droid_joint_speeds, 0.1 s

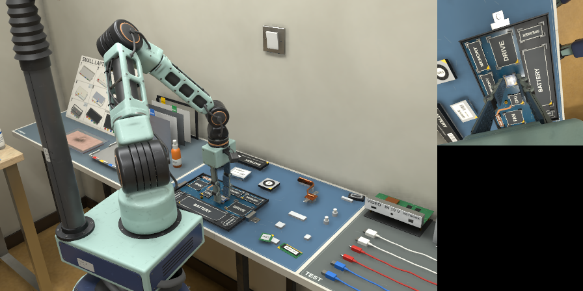R joints -50 51 -52 122 66 42 54, 433 53 817, 1 0 -100, -98 18 -1, 34. Torso joints 362. Base. Camera -665 -659 1655, 75 49 -45, 52 -85 -6

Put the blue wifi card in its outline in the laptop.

[-0.08, -0.13, -0.14, 0.03, -0.18, 0.08, 0.10, 0.70, 0.001, 0.000, 0.000, 0.00]
